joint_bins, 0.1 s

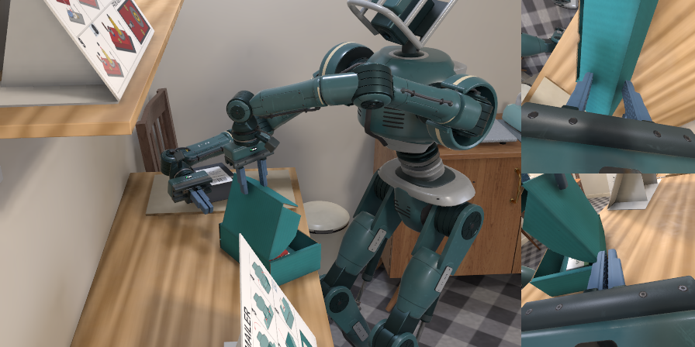R joints 50 27 -38 50 -60 82 -90, 575 -136 894, 0 96 -27, 100 0 0, 3. L joints 114 -3 -123 63 -46 78 -39, 499 -27 983, -12 0 -99, 99 -2 -12, 45. Torso joints 370. Base. Camera 1248 1180 1670, -49 -77 -42, -84 54 -2

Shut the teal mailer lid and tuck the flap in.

127 120 125 120 125 124 123 0 133 131 126 143 123 117 137 104 128 128 128 128
